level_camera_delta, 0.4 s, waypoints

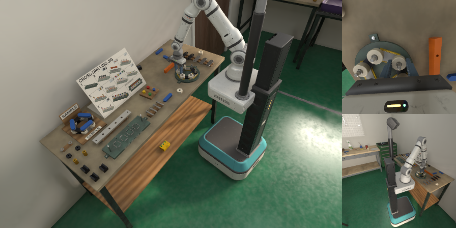R -31 1098 1410, -1 100 0, -73 -1 69, 38. Base. Camera 1136, -6 75 66, 100 8 0

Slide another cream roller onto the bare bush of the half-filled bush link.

R500501500500499500511 B500500500
